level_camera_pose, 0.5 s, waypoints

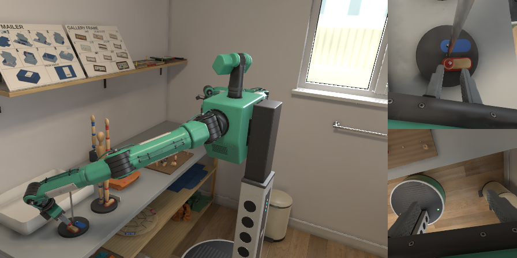R 128 647 1993, 0 100 0, 49 0 87, 110. L -522 854 1080, 33 87 38, 76 -1 -65, 27. Base. Camera 927, 2 34 94, 100 -6 0
R532662748500600500549500587110 L369713520533587538576499435027 B500500500

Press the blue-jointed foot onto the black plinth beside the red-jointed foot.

L391709506539576551580499440033
